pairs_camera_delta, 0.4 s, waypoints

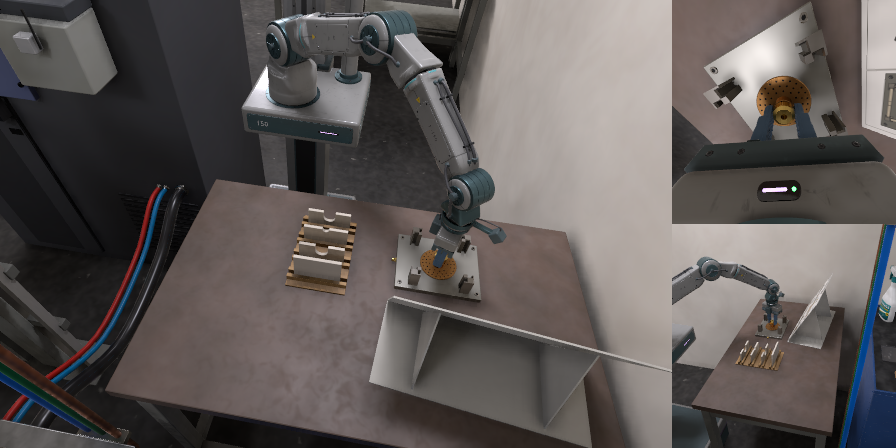R 248 76 946, -5 64 76, -49 65 -58, 29. Base. Camera 1624, 5 -65 -76

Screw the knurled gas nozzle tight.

position x=+0 y=+0 z=+0 rotation rx=+0.0 ry=+0.2 rz=+0.2 grip=+15 | base forward=+0 left=+0 turn_left=+0.0
